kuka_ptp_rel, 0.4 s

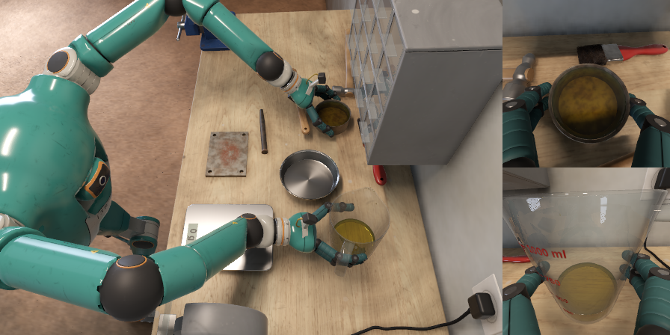R joints 126 47 -124 91 3 -56 -137, 765 -121 943, 98 7 -18, 7 -100 1, 106, tips 0 -64 145, 12 60 146, -12 59 147. L joints 127 65 -119 84 -111 25 -30, 750 255 910, 73 -13 -67, -16 -99 1, 105, tips 0 64 146, 12 -58 147, -12 -58 147. Torso joints 397. Camera 611 -464 1721, -8 55 -83, 100 4 -7

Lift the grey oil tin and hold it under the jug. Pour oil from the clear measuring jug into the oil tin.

R: PTP_REL {A1 0.00, A2 -0.13, A3 0.01, A4 0.05, A5 0.09, A6 -0.15, A7 -0.07}
R: GRIP(126.0)
R: SET_thumb({thumb_x 0.0, thumb_y -9.0, thumb_z -0.3})
R: SET_index({index_x 0.0, index_y 10.3, index_z 0.0})
R: SET_middle({middle_x 0.0, middle_y 11.2, middle_z 0.0})
L: PTP_REL {A1 -0.10, A2 0.15, A3 -0.01, A4 0.09, A5 -0.12, A6 -0.13, A7 0.06}
L: GRIP(121.3)
L: SET_thumb({thumb_x 0.0, thumb_y 3.1, thumb_z -0.2})
L: SET_index({index_x 0.0, index_y -1.0, index_z -0.2})
L: SET_middle({middle_x 0.0, middle_y -2.6, middle_z -0.4})
